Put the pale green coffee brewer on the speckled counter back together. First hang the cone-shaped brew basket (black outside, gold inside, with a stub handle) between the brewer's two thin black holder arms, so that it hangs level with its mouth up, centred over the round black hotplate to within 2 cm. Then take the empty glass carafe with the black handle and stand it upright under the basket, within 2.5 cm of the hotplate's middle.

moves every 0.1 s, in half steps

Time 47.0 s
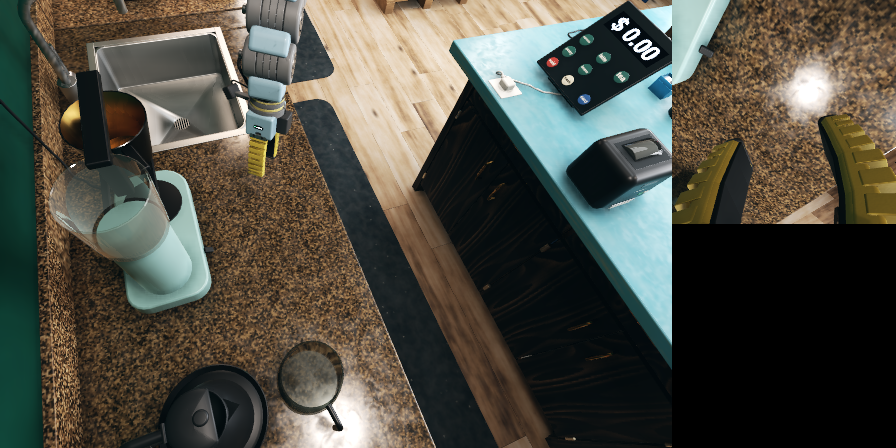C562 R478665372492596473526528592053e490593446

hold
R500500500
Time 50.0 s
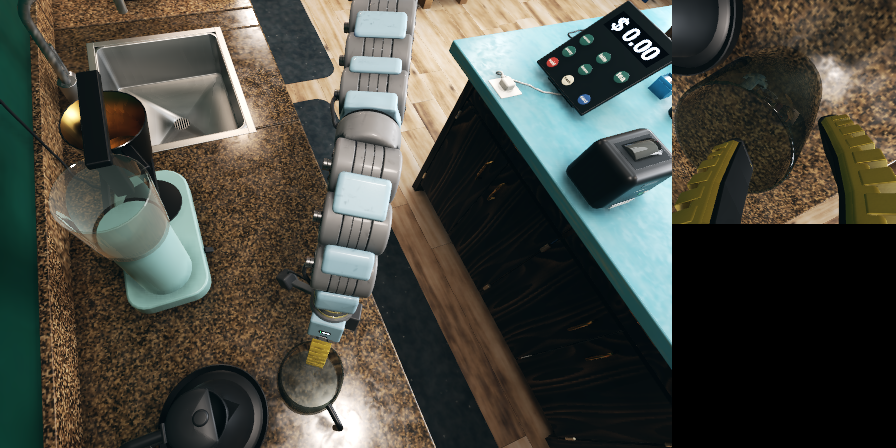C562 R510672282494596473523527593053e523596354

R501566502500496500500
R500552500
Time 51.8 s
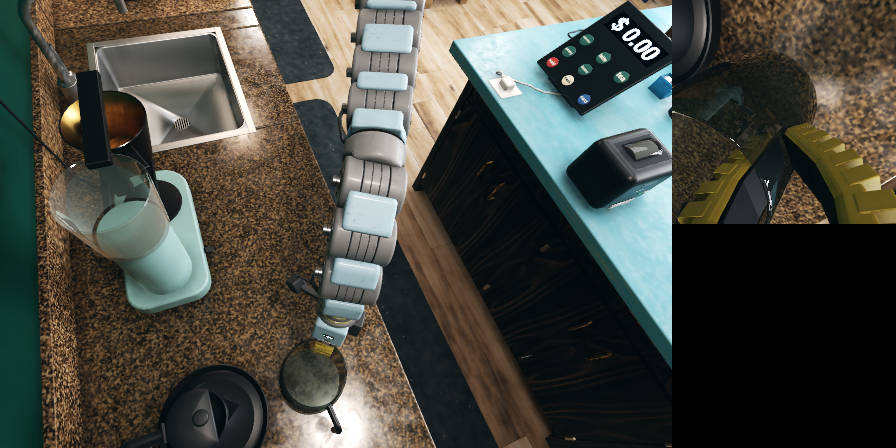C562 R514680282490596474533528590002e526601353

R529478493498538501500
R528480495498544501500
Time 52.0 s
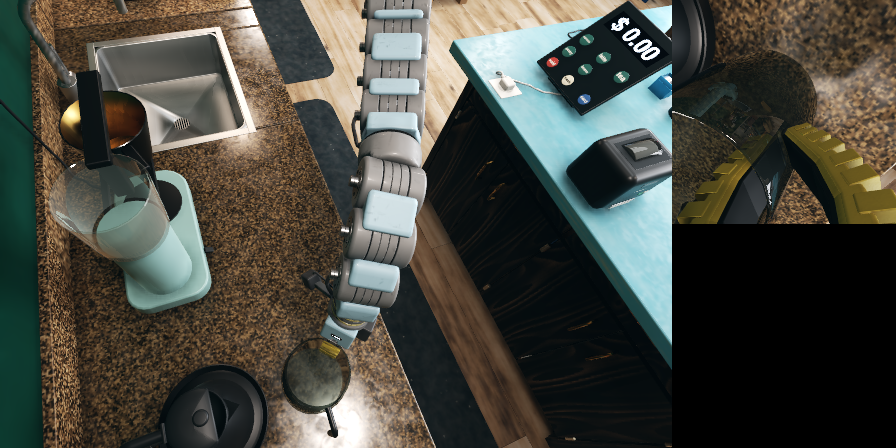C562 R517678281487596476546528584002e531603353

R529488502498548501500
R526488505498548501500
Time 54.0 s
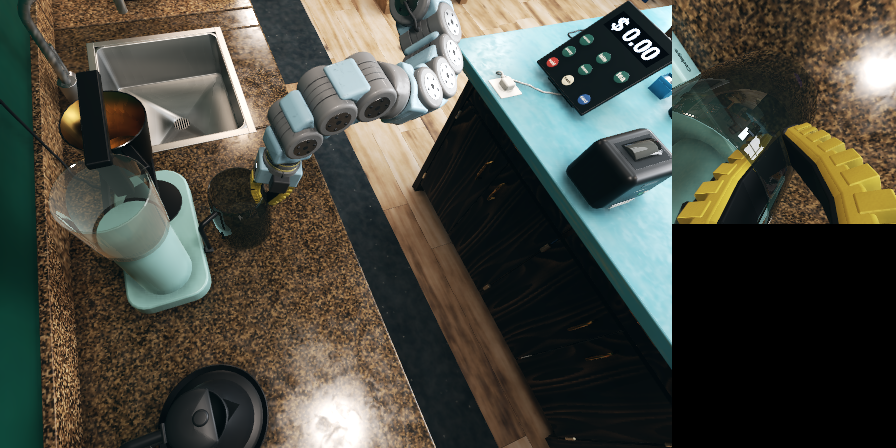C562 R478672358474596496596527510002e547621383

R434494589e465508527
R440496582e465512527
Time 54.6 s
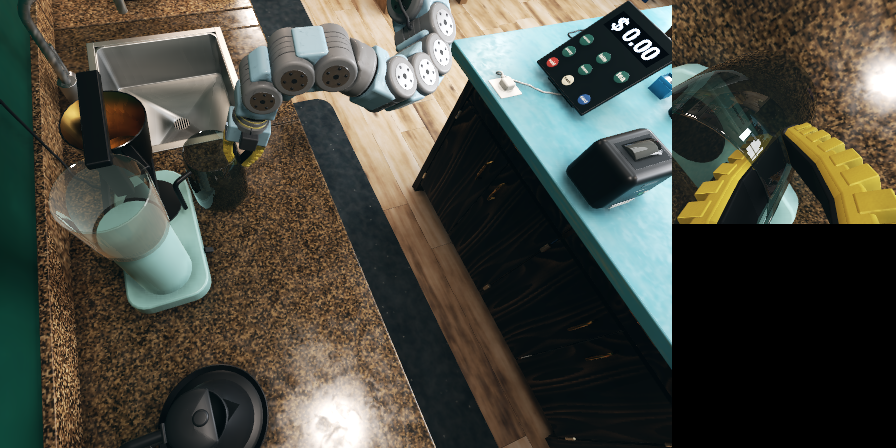C562 R463672379473596497596527510002e536622390

R489496515e499492503
Re504496500
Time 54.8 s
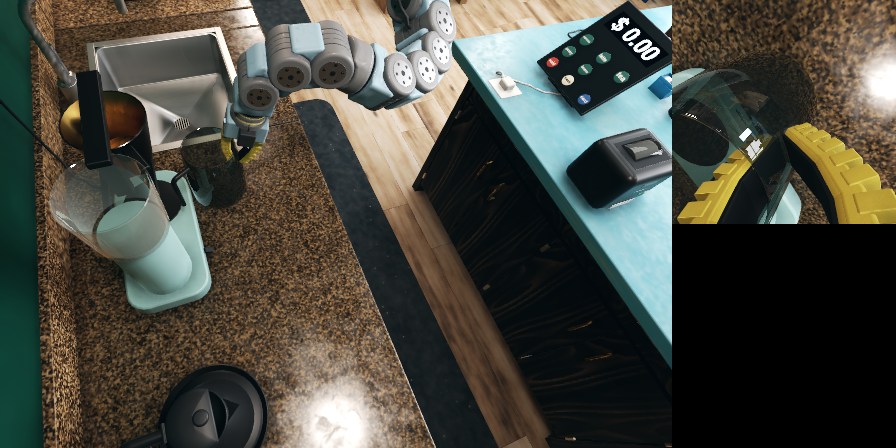C562 R463671380473596496596527510002e535621391

hold
R499496498500500504500
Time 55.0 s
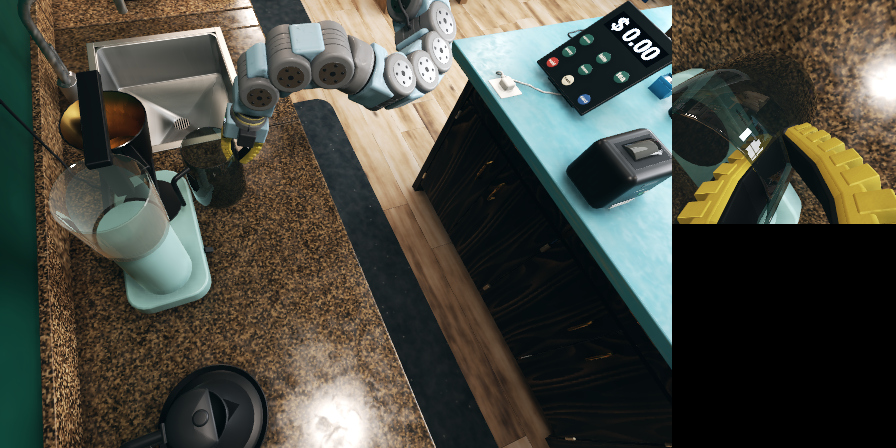C562 R463671380473596497596527510002e535621391

hold
hold
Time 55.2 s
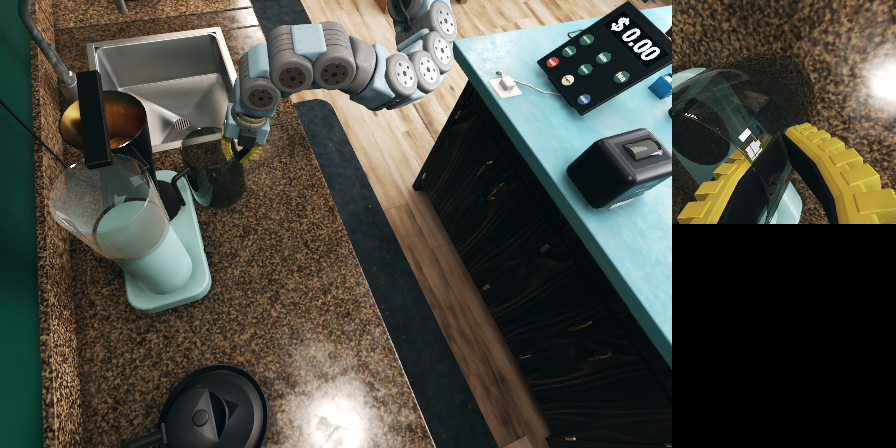C562 R463671380472596497595528510002e536621391

hold
hold
R475494493498498501500
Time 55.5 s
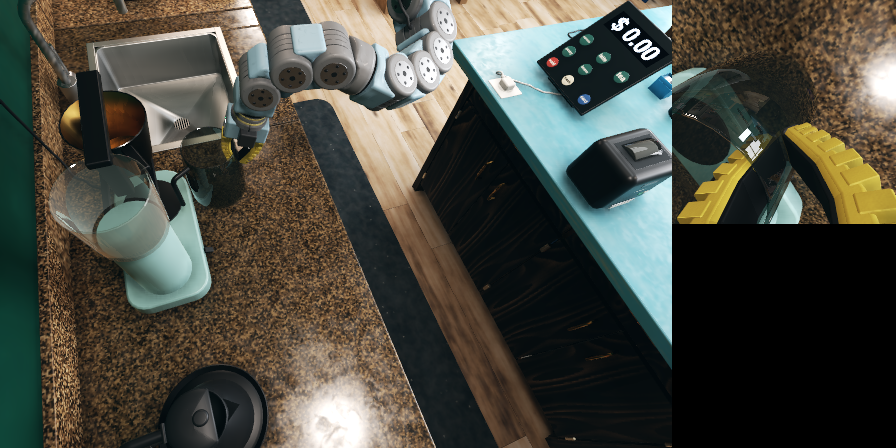C562 R463671380472596497595528510002e536621391

R449492486497494499500
R424490481497486499500
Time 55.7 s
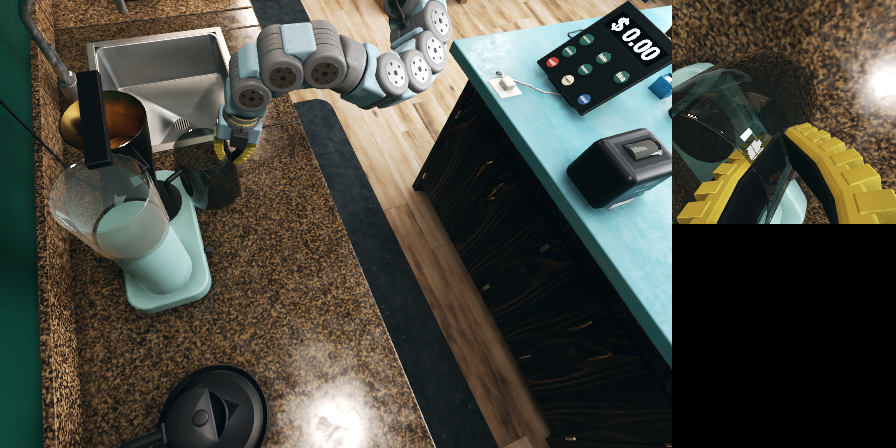C562 R457671378473596496596527512002e529621391

R418496477496478501500
R419494476495478504500
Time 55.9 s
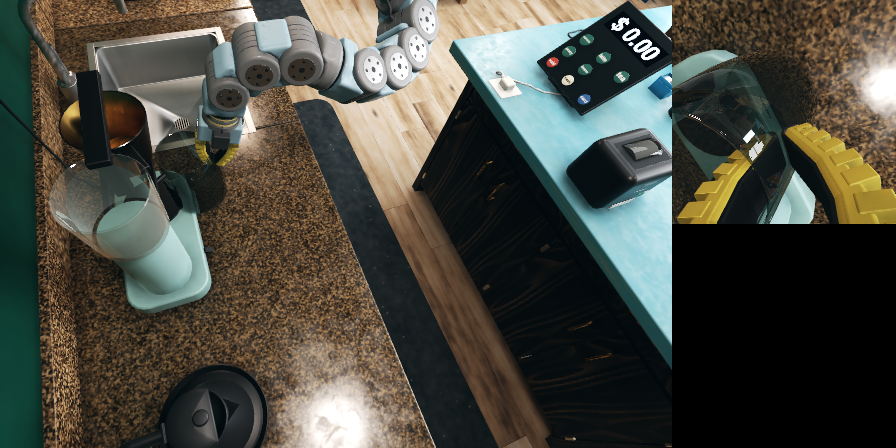C562 R448671376475597494595526520002e519620393

R433494477497484503500
R452496482
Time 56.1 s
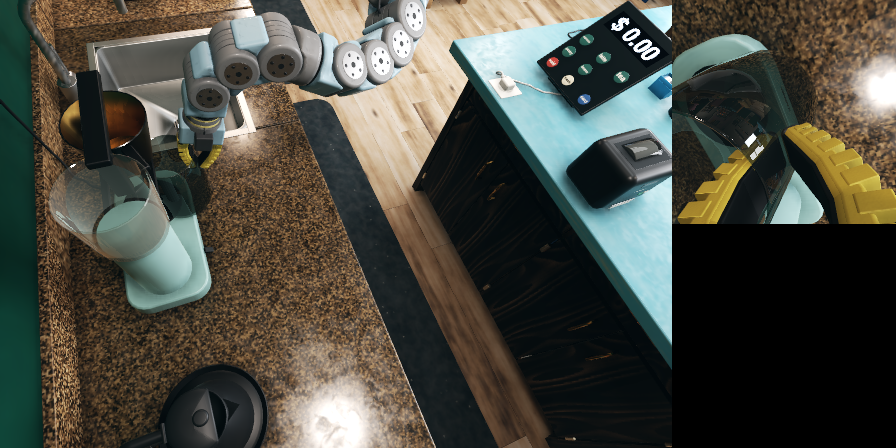C562 R442671374475597493593526525002e510620395

R467496487
R486506491
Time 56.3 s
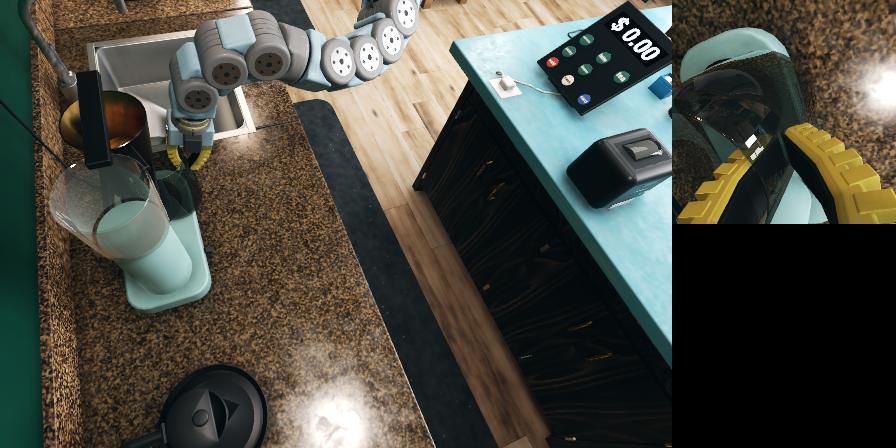C562 R437671373475596492593527526002e506619396

R494512496497500499514e497498508
R499508498
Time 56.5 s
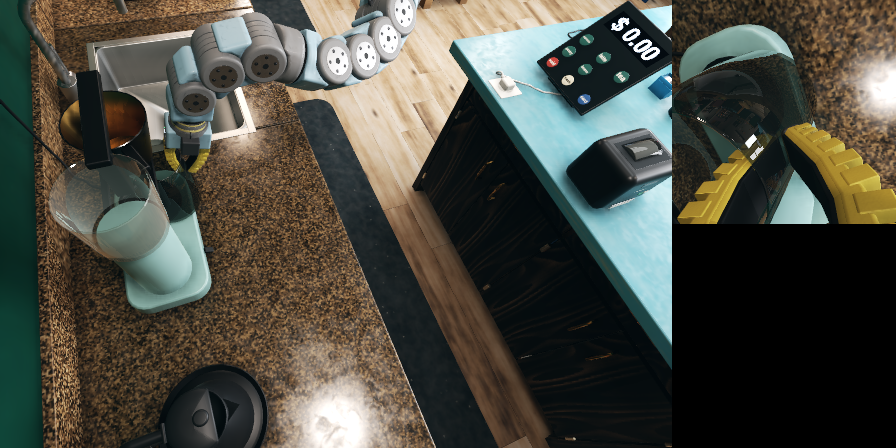C562 R436672372475597492593526526006e505619397

R500502500
hold
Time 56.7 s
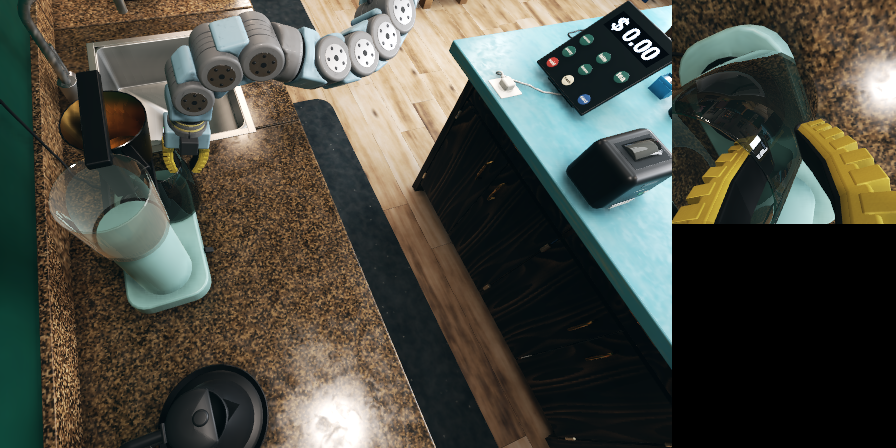C562 R436672372475596491593526526021e505619397

hold
hold
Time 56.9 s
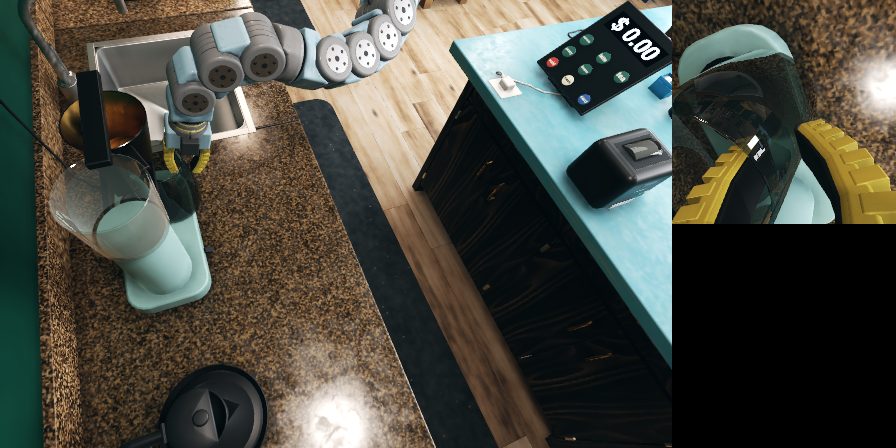C562 R436673372475596491593526526021e505619397

R503480501
R503460501
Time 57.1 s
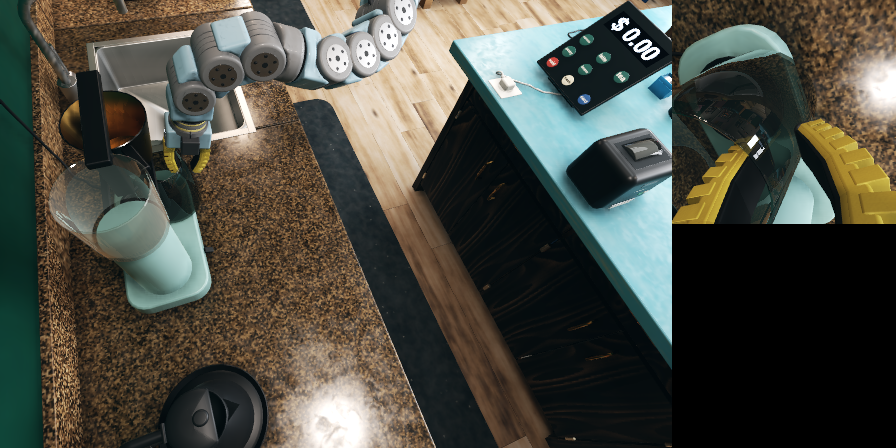C562 R436671372475596491593527526021e506618396

R502446499
R507444501501500502500
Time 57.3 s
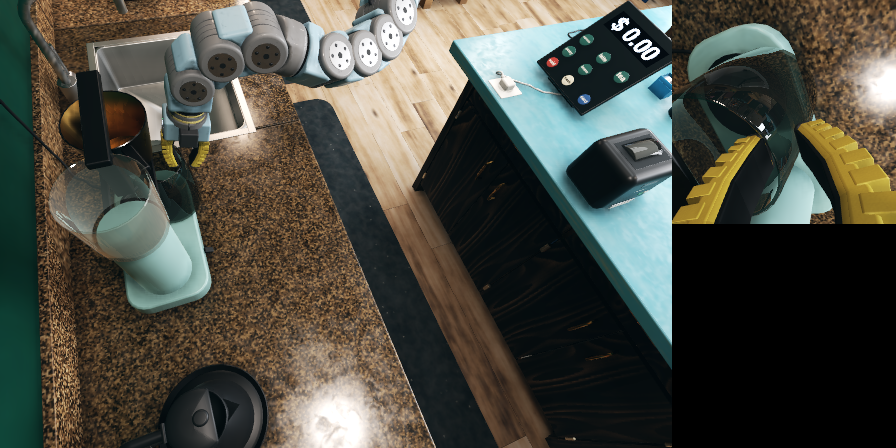C562 R437665372475596491593527526021e506616395

R528462506497500510500
R553486513496500517500e597506479
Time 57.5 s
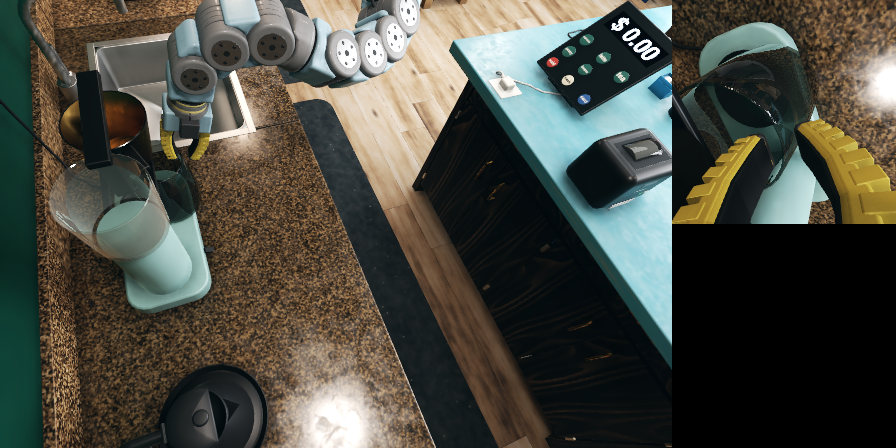C562 R439660373471595489592530526021e511614393

R556528516496502521500e609540493
R532570511497502529500e595592516
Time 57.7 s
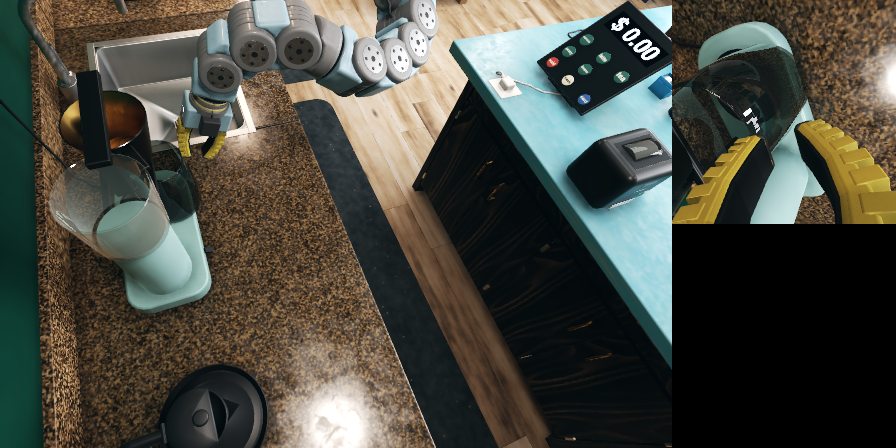C562 R444661374466593487590536525021e523617392

R516600509497502531500e583614536
R507604501496502532500
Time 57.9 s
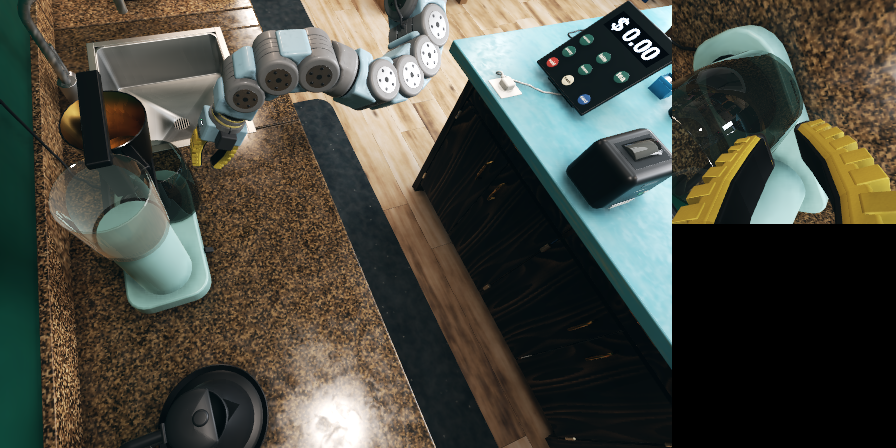C562 R447673375455588486585548524021e531630395

R499592498495502530500
R495574498494500524500
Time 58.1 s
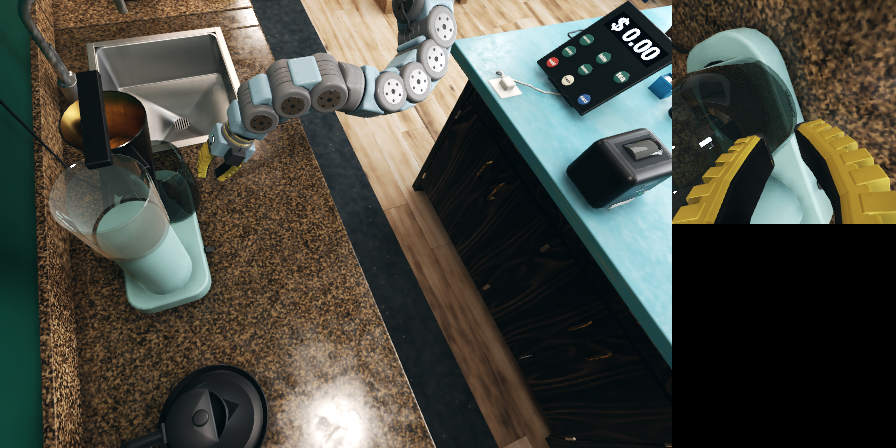C562 R447684375446583485580556522021e537638399

R483550494494498517500
R468526491
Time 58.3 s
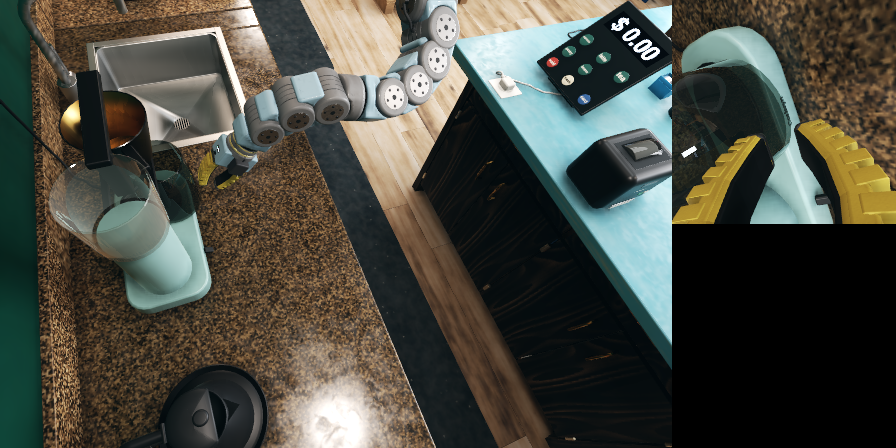C562 R445690375441579484576561522021e538643402

R458508487498500505500
R452498487
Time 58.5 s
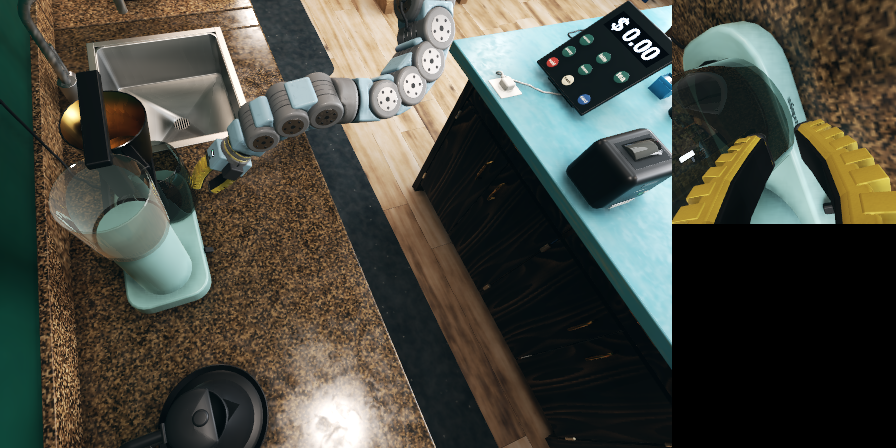C562 R441691373440578483575563521021e534644402

R458500491
R464500491
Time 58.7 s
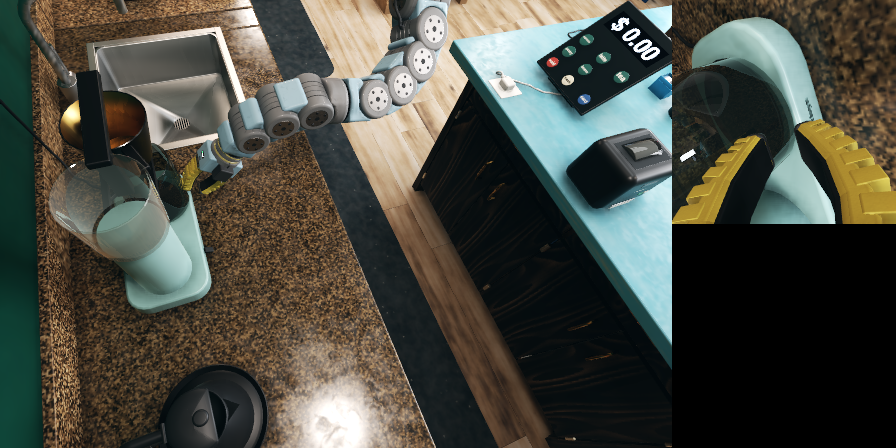C562 R437691372439578483575563521021e530644402

R474498493
R486498497
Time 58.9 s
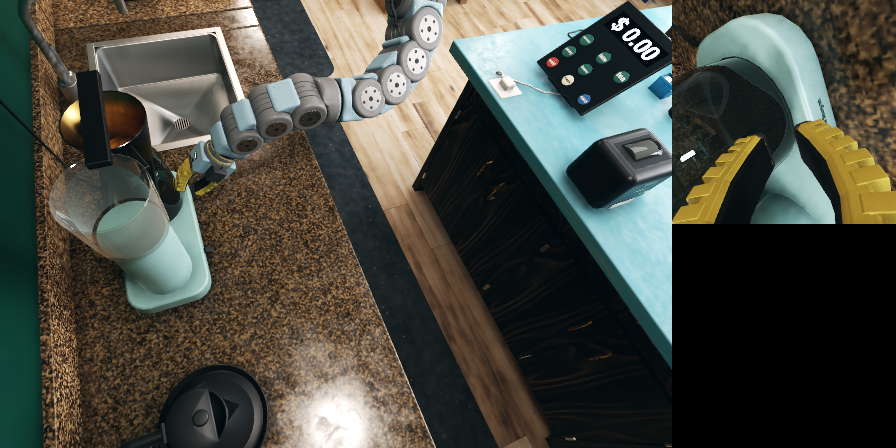C562 R434691371439578483575563521021e526643402

R498500501
hold
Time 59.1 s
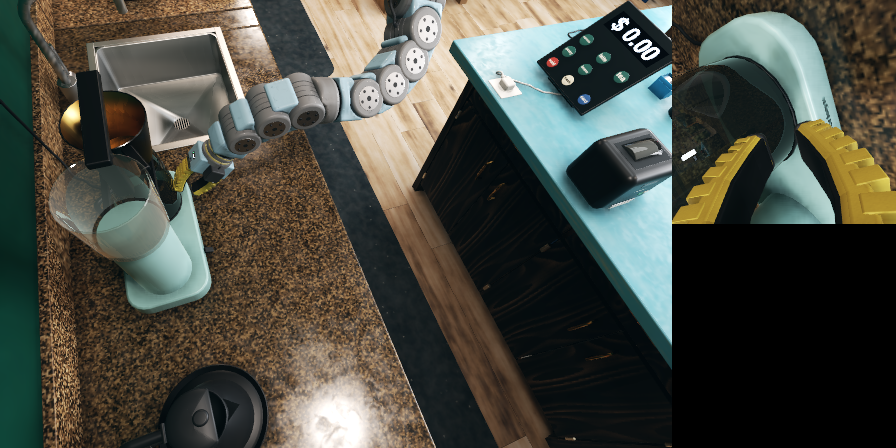C562 R433691371439578483575563521021e526643402

hold
R524488506
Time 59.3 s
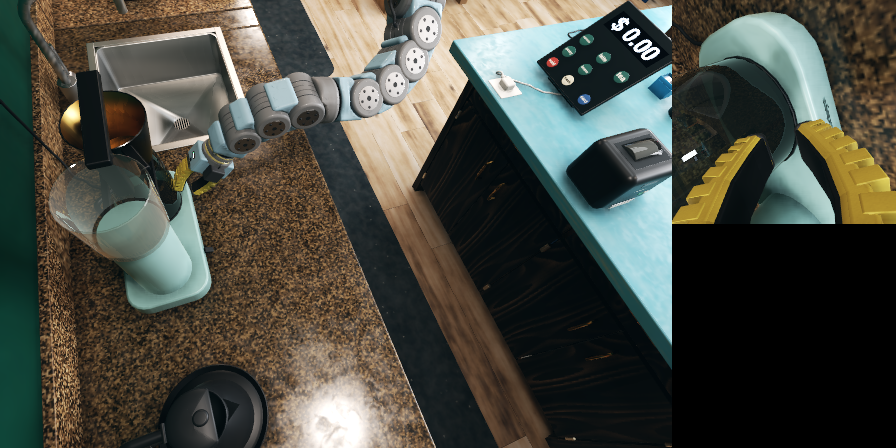C562 R433691371439577483575563521021e526643402

R548474511
R569462516e573480488
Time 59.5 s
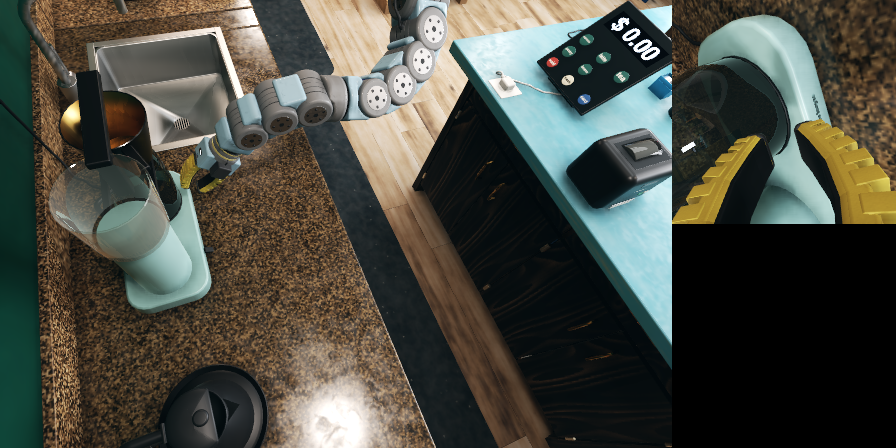C562 R438688372440578482575563521021e532643402

R575454520500502500540e584474488
R575460522502502499540e579478494
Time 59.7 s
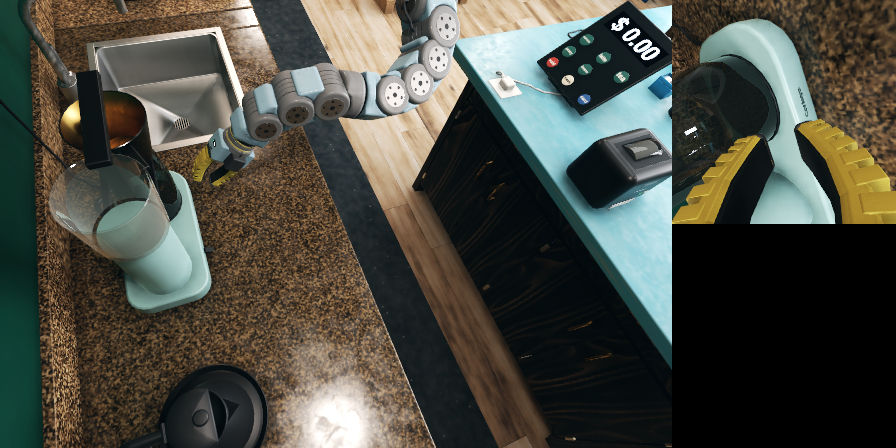C562 R447683374440578482575563521022e541640401

R564464520503502501540e568480497
R551470514503502501540
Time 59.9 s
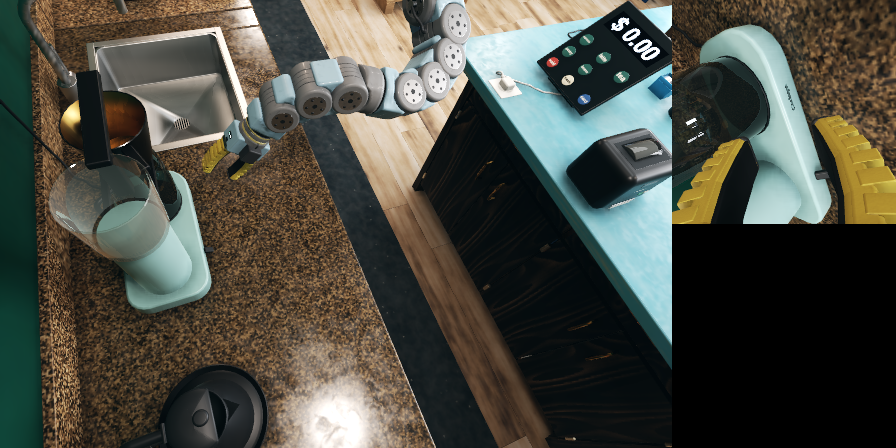C562 R454679377439577482575563521055e549637401

R540480510502502499537
R520488507
